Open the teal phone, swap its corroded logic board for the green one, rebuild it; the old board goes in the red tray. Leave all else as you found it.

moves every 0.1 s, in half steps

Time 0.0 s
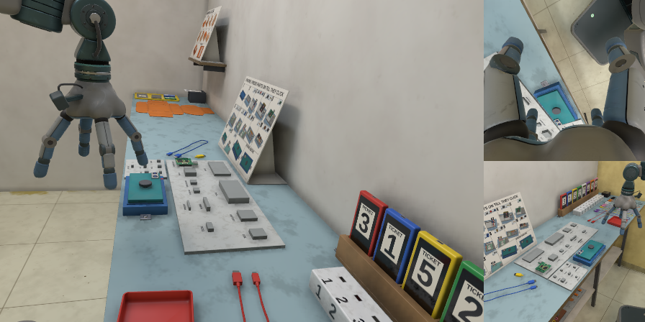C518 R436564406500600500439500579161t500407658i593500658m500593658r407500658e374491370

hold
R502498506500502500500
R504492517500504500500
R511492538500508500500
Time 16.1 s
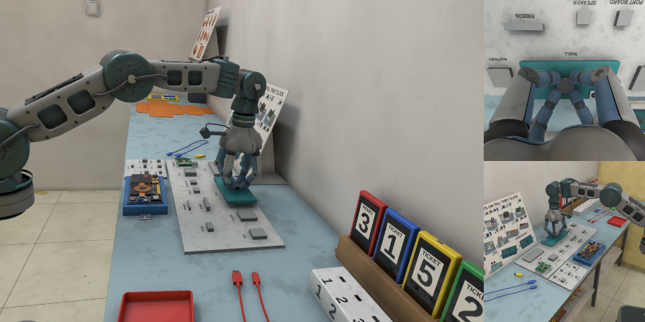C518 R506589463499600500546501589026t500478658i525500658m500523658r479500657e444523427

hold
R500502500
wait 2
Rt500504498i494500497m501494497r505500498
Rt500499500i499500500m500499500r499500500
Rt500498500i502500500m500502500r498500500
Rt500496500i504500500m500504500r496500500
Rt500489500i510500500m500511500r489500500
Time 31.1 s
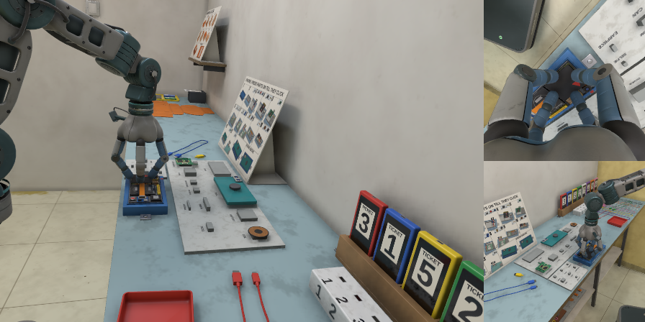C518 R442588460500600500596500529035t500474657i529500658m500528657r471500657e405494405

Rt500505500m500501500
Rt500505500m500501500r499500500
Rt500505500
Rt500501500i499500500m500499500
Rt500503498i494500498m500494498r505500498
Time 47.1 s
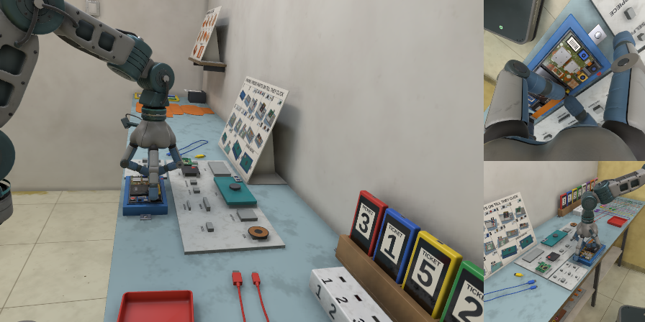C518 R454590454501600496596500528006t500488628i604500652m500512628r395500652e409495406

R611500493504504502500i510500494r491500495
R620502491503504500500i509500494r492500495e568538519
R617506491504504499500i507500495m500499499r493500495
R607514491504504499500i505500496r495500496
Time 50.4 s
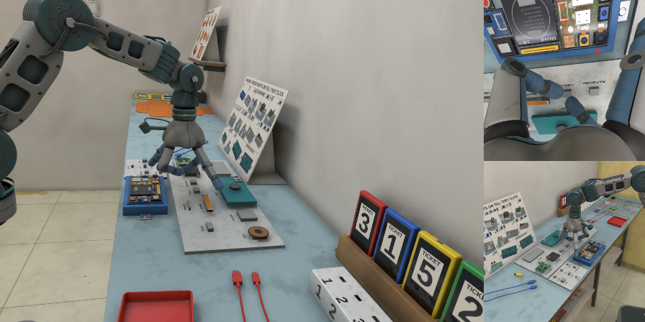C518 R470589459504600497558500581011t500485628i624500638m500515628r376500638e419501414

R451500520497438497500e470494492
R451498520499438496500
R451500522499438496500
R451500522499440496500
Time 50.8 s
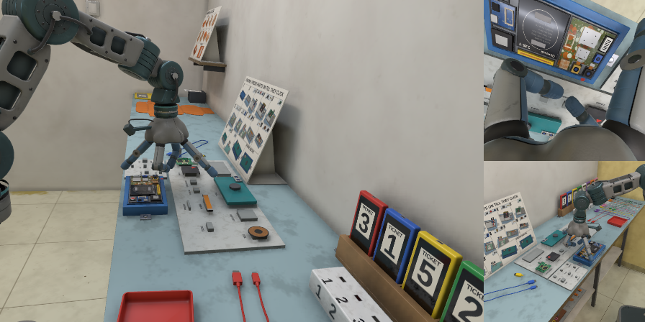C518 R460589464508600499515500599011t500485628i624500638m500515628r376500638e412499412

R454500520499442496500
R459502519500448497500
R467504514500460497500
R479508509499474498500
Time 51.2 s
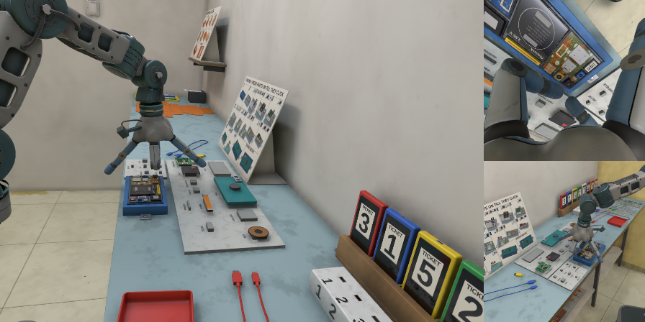C518 R451590468511599502475500597011t500485628i624500638m500515628r376500638e407497411

R488508505500486500500
hold
hold
hold
R500510500
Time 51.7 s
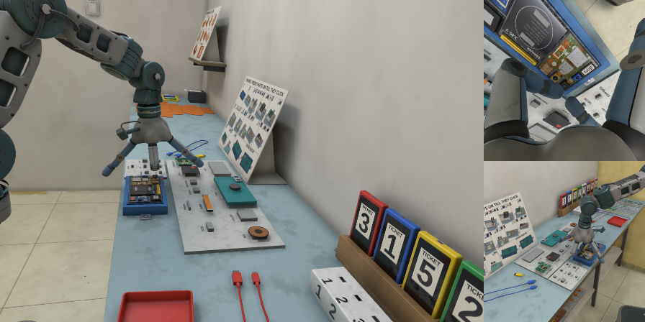C518 R450590468511599503471500596011t500485628i624500638m500515628r376500638e407497411

R500520500
R500522500
R500518500
R500514500
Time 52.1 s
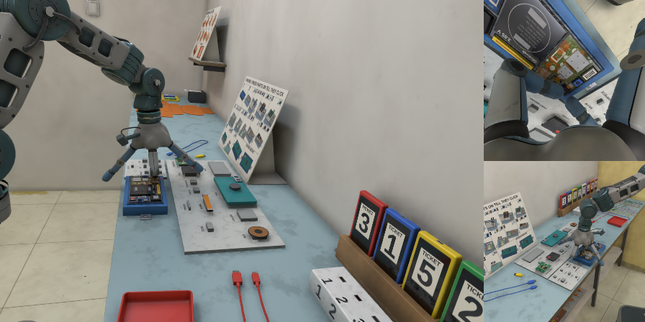C518 R450594468511599503471500596011t500485628i624500638m500515628r376500638e408498412

R500510500
R500506500
R500504500
hold
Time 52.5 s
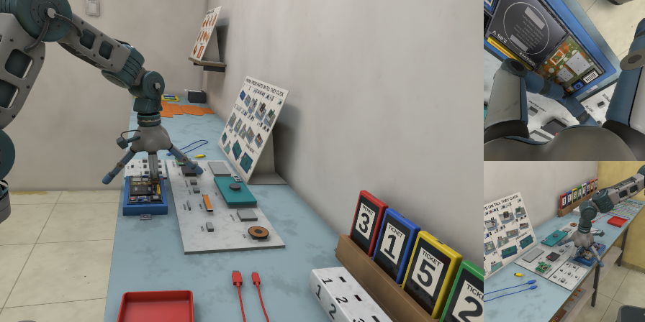C518 R450596468511599503471500596011t500485627i624500638m500515628r376500638e408498412

Rt500505501m500495500
R500502500t500505501
Rm500495500
Rt500501499m500499498
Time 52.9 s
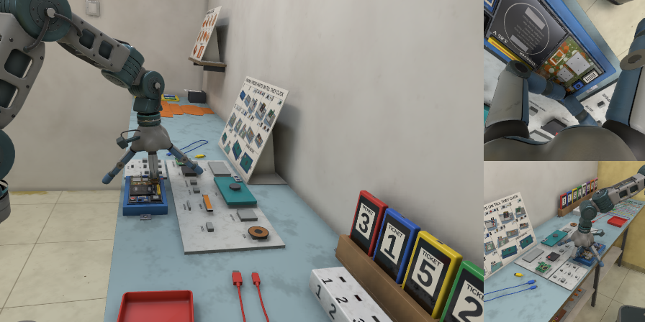C518 R450596468511599503471500596005t500488629i624500638m500513629r376500638e408498412

R500504500t500502497i498500502m500496496r501500501
Rt500503496i494500505m500494494r505500504
Ri493500506m500493494r507500506
Ri493500506r507500506
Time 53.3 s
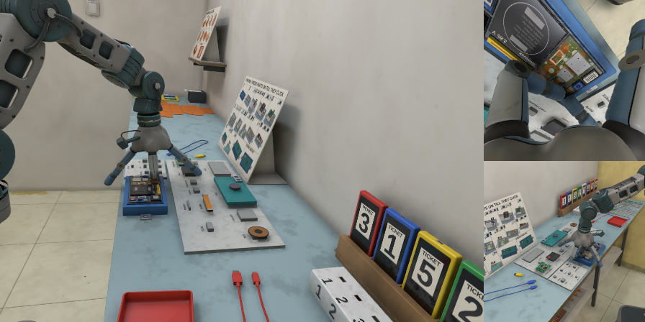C518 R450596468511599503471500596006t500488627i619500643m500513628r381500642e408498412

Rt500504497i493500505r507500505
Ri493500505r507500505
Ri493500505r507500505
R500500500i493500505r507500505
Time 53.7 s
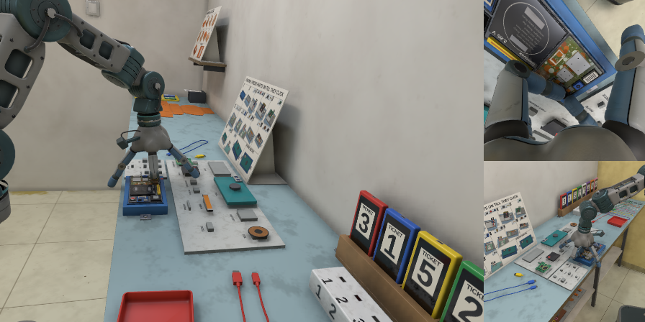C518 R450596468511599503471500596006t500488627i612500648m500513628r388500648e408498412

Ri493500505r507500505
Ri493500504r507500504
hold
R500498500i498500501
Ri497500501r504500502
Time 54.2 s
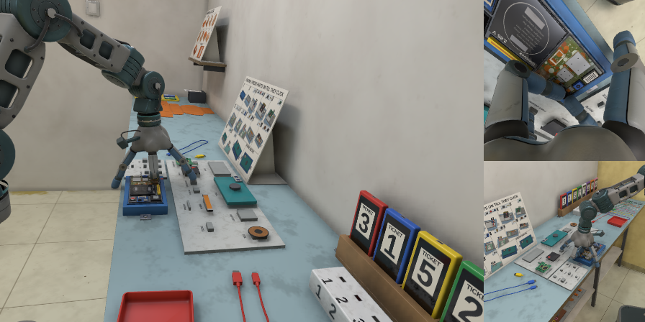C518 R450596468511599503471500596006t500488628i603500653m500513628r397500653e408498412

Ri497500502r504500502
R500498500
R500496500i497500502r504500502
Ri499500500
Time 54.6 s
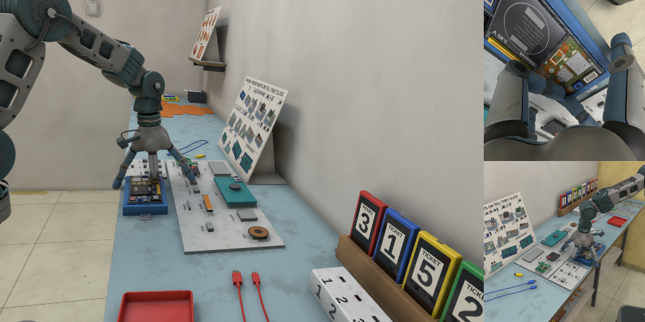C518 R450596468511599503471500596005t500488628i600500655m500513628r401500655e408498412

R500494500i501500499
R500492500
R500490500i499500500
R500488500
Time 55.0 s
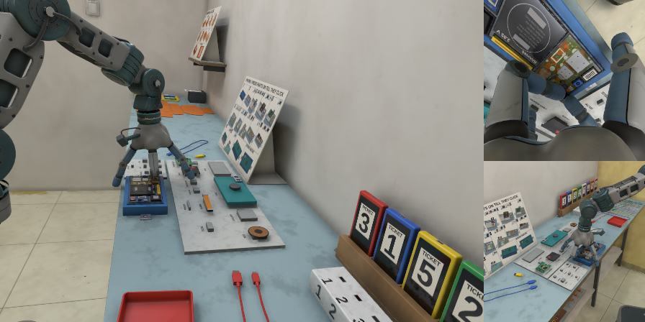C518 R450594468511599503471500596005t500488628i601500654m500513628r402500656e408497412

R500484500i497500501
R500484500
R500488500
hold
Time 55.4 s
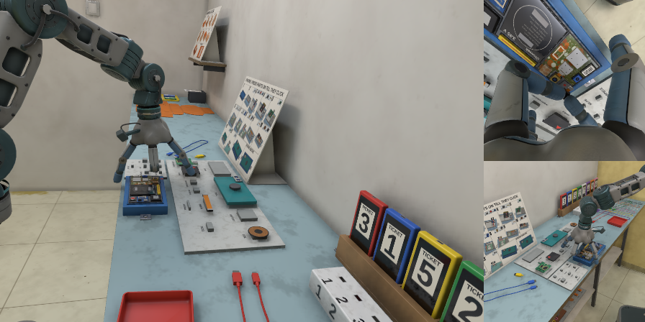C518 R450591468511599503471500596005t500488628i598500655m500513628r402500656e407497411

hold
hold
R499496511t500503497i499500500m500495495
R495492525t500502498i501500500m500496496
R491492549i503500499r497500498
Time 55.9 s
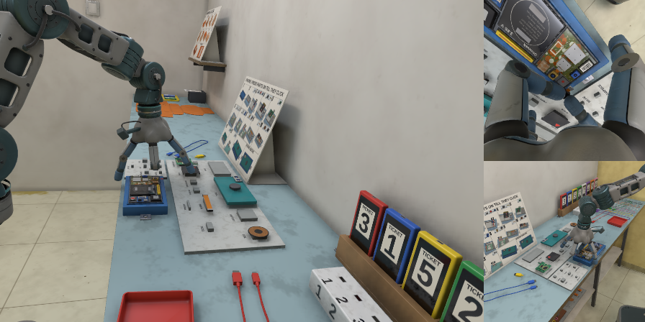C518 R450590470511599503471500596005t500488628i597500656m500513628r402500656e407497412

R488496573t500501499i507500497m500497497r493500496
R483500595i509500495r490500495
R481500609i510500494m500498498r490500494
R480500613i510500494r491500494e506534589
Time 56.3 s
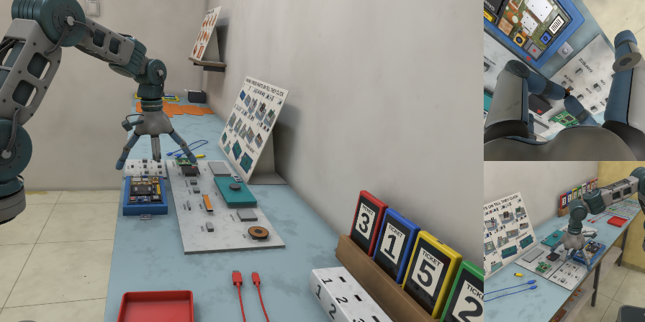C518 R446590489510599503471500596006t500488628i606500651m500513628r393500651e409501427

R480502610500500500500t500501499i509500494r492500495e504538586
R483510598i507500495r493500495
R485518582i506500496r494500496
R491524552i504500497r496500497
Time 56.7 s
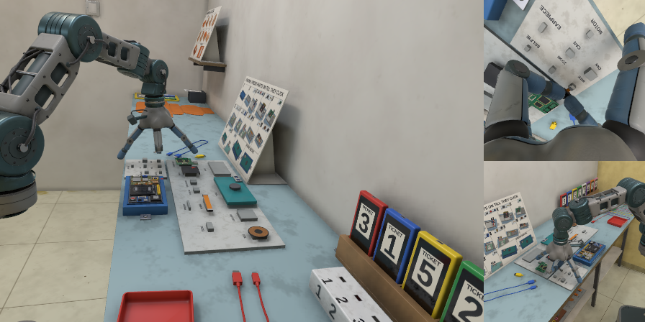C518 R442592510510599502472501596006t500488628i615500645m500513628r385500645e409508445

R495524522i503500498r497500497
R499514506i502500498r498500498
Rm500499499
hold
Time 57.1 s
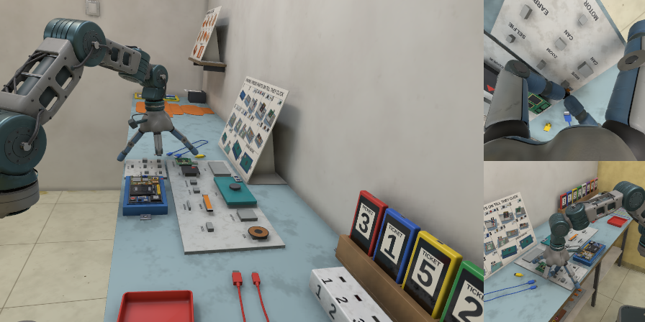C518 R441595513510599502471501596006t500488628i618500643m500513628r382500643e409510448

Ri501500499r499500499
R502502499
R502510499
R502516499
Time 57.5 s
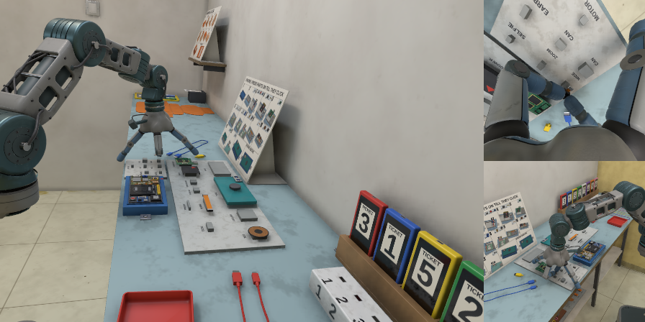C518 R441595513510599503471500596006t500488628i619500642m500513628r381500642e410510447

R500516500
R500510500
R500506500
R500504500
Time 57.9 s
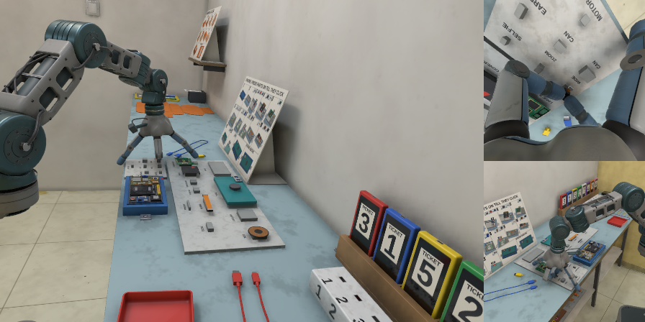C518 R442598513510599503471500596006t500488628i619500642m500513628r381500642e410511448

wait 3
Rt500501500m500499500
Rt500499500m500501500
Rt500497500m500503500
R500502500
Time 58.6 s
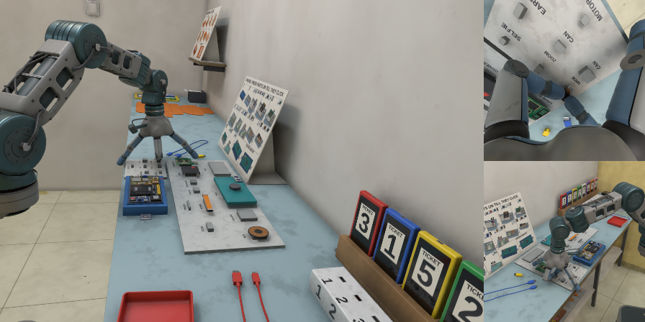C518 R442599513510599503471500596007t500487628i619500642m500513628r381500642e410511448

Ri502500498m500501500r498500499
Ri503500497r497500497
R500496500i504500497r497500497
R500490497
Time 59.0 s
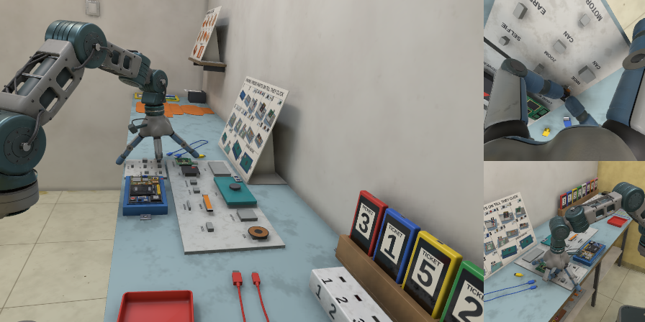C518 R441598513510599503471500596011t500485628i623500639m500515628r377500639e410511448

R501470492r498500498
R503454479500500503500i501500499r499500499
R511454447
R518468412498500504500
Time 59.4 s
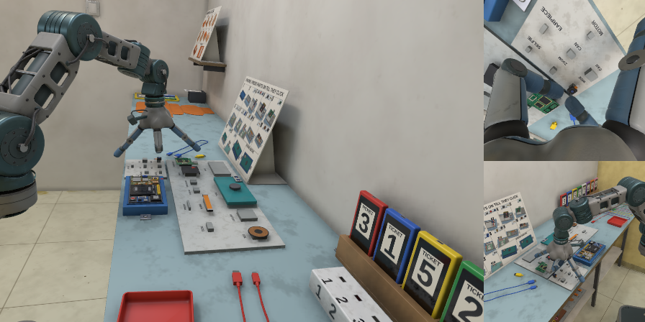C518 R443590505509600503471500596011t500485628i624500638m500515628r376500638e410507442

R520482392499500506500
R522494386498500507500
R522500383
R522500383497500505500
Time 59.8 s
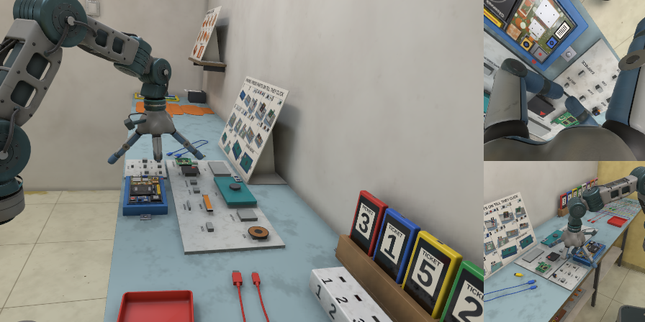C518 R448589481506600502471500596011t500485628i624500638m500515628r376500638e410500423

R518500394497500505500
R517502411498500507500e500496438
R513508437e501502457
R506510461e501500479
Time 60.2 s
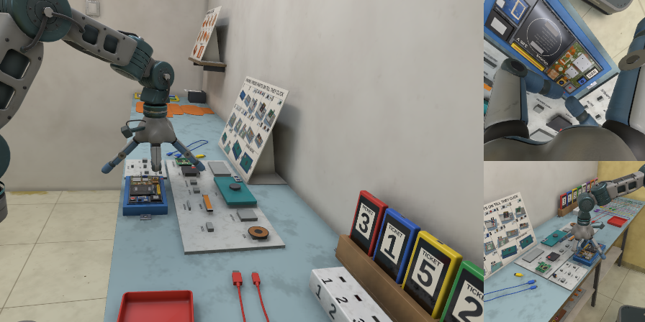C518 R451589465503600501471500596011t500485628i624500638m500514628r376500638e410498410

R503506485
hold
R502500499
hold
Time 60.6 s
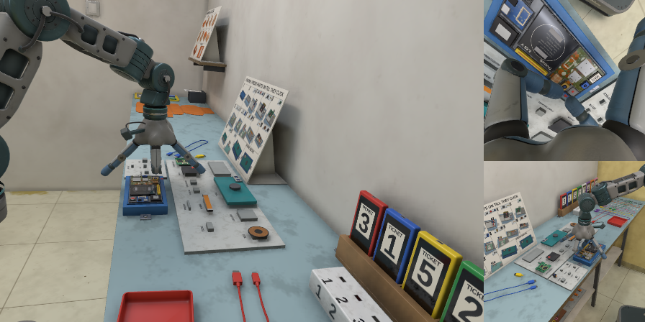C518 R451590463502600501471500596011t500485628i624500638m500514628r376500638e410498409

hold
R500510500
R498520501
R498522501
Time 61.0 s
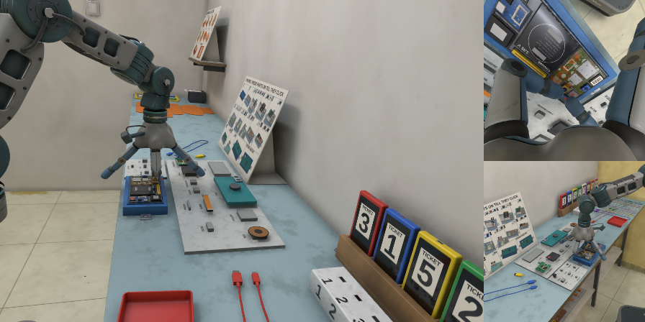C518 R451593463502600501471500596011t500485628i624500638m500514628r376500638e410498409

R500518500
R500514500
R500510500
R500506500
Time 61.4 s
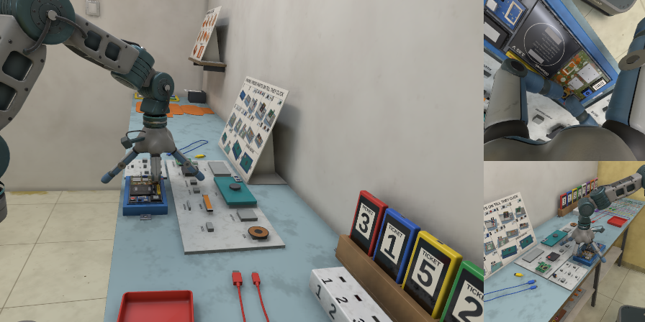C518 R451596463502600501471500596011t500485628i624500638m500514628r376500638e411499410

R500504500
R500504500m500500499
Rt500505500m500494499
R500502500
Rm500495500
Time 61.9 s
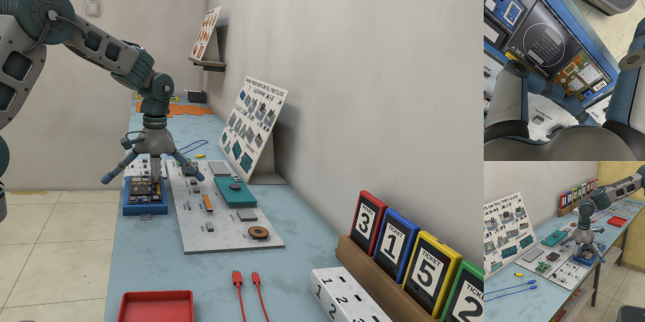C518 R451596463502600501471500596006t500488627i624500638m500512627r376500638e411499410

Rt500500501m500499500
Rt500501499i499500501m500497497r501500501
Rt500502497i496500503m500495495r505500504
Rt500503497i493500506m500494494r507500506
Ri493500506
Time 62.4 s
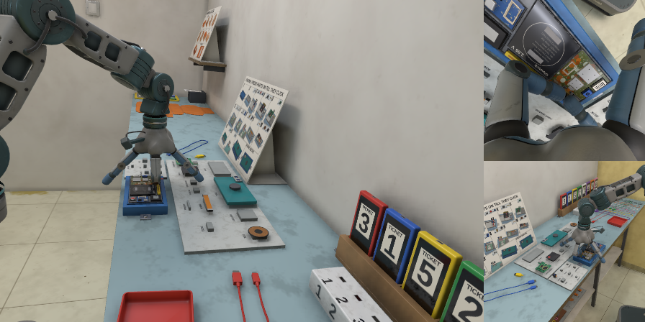C518 R451596463502600501471500596004t500489627i621500641m500511628r380500641e411499410

Ri493500505r507500505
R500500500i493500505r507500505
Ri493500505r507500505
Ri493500505r507500505
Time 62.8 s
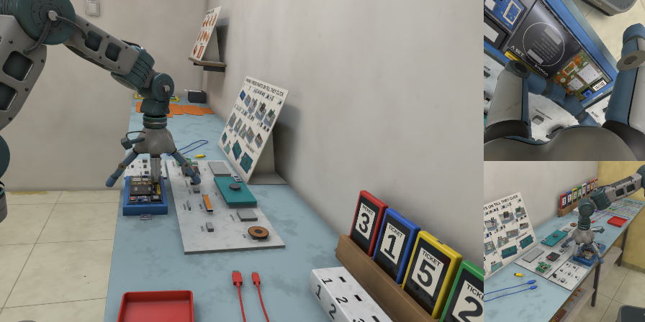C518 R451596463502600501471500596004t500489627i612500647m500511628r388500647e411499410

R500498500i493500505r507500505
Ri493500504r507500504
Ri494500503r507500504
hold
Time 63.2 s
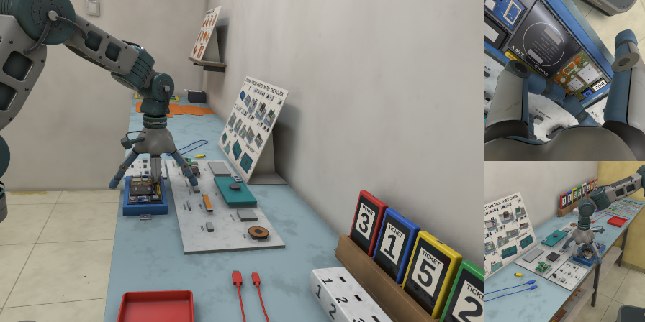C518 R451596463502600501471500596004t500489627i604500653m500511628r396500653e411499410

R500496500i495500503r505500503
Ri494500503r504500502
R500494500
R499496498
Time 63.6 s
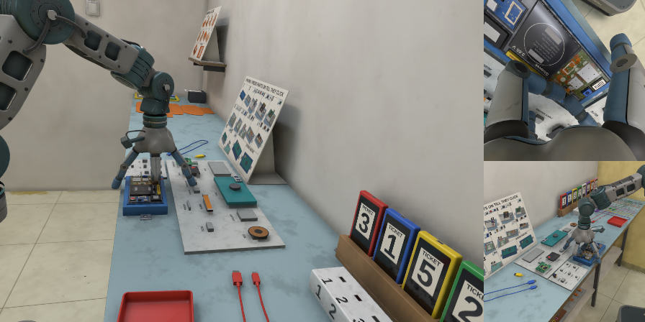C518 R451595463502600501471500596004t500489627i598500656m500511628r401500655e411499410

R500494500
R500490500t500504497r502500500
R500486500
R500482500
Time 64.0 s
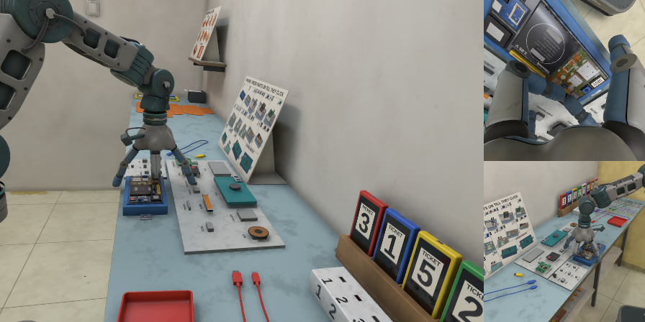C518 R451593463502600501471500596004t500489627i597500656m500511628r403500656e410498409

R500484500
hold
hold
hold
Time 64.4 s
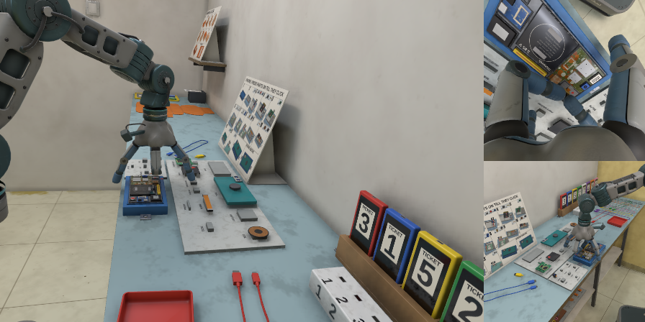C518 R451591463502600501471500596004t500489627i597500656m500511628r403500655e410498409

R508496491t500503498m500495495
R519492479t500502498i501500500m500496496r499500500
R536492459t500502499i504500498m500497497r496500499
R551494442t500501499i507500496r493500497
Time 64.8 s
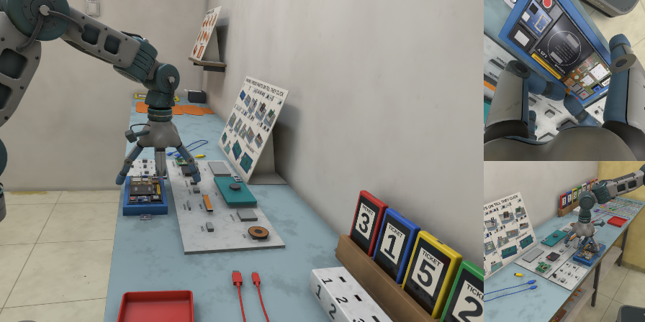C518 R457590457502600501471500596004t500489627i599500655m500512628r401500655e411497407

R565498425i509500495m500498498r490500495
R575500415i510500494r490500494
R579500411i510500494r490500494
R578500409i509500494r492500494
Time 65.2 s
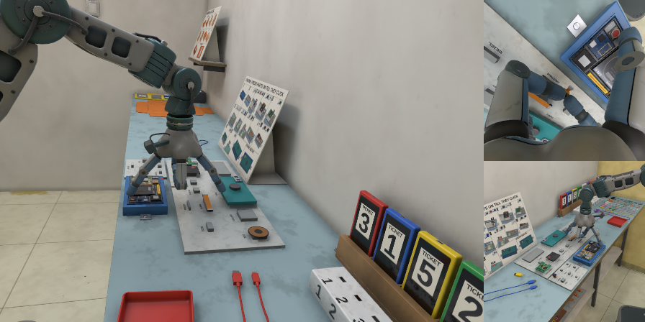C518 R473590439502600501471500596004t500489627i610500649m500511628r390500649e416498400

R578500409i507500495r493500495
R579500411t500501500i506500496m500499499r494500496e538524468
R574506417i504500497
R562516428498500501500i503500498r497500498
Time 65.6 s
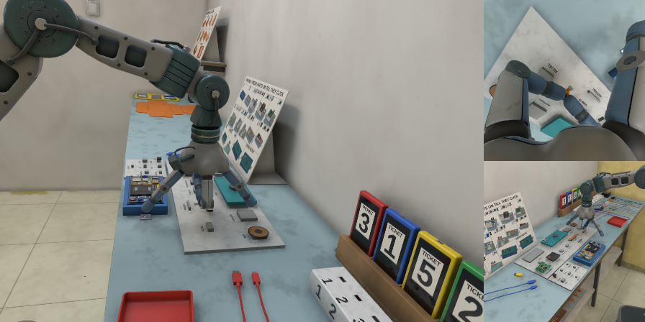C518 R489591420501600501471499596004t500489628i617500644m500512628r383500644e424503393

R541526453i502500498r498500498
R522532476
R508528491
R503520497i501500499r499500499
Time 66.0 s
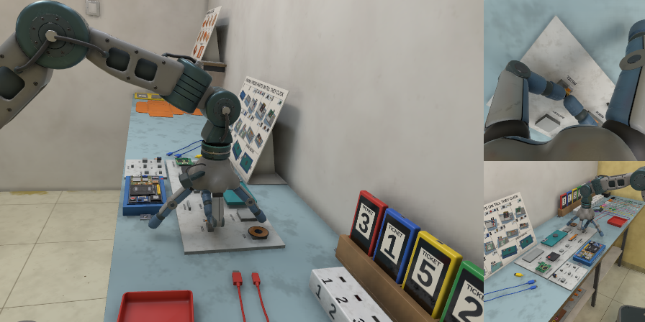C518 R493597415501600500471500596004t500489628i619500642m500512628r381500642e429506392

R500514500
R498510501
R498506501
R500504500
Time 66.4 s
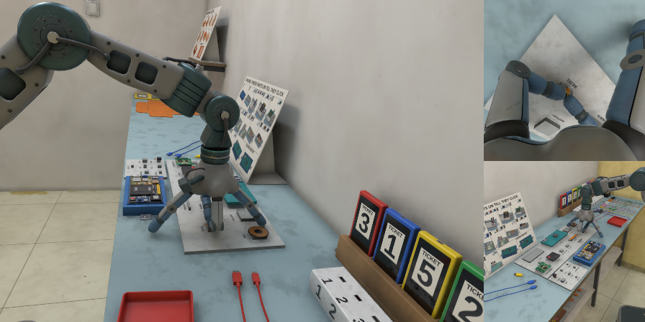C518 R493598416501600500471500596004t500489628i619500642m500512628r381500642e429507392

hold
R500502500
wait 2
Rm500499500
Rm500500501
Rt500498500m500502500
hold
Rm500502500
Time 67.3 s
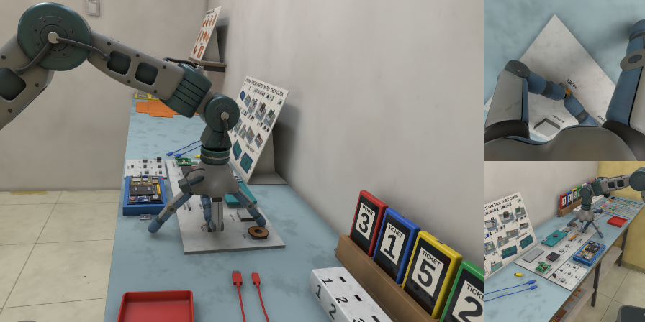C518 R493599415501600500471500596007t500487628i619500642m500513628r381500642e430507392

Rt500499500
R500498500t500499500i503500498r497500498
R500494500i504500497r496500497
R497480505
R489458512i502500498r498500498
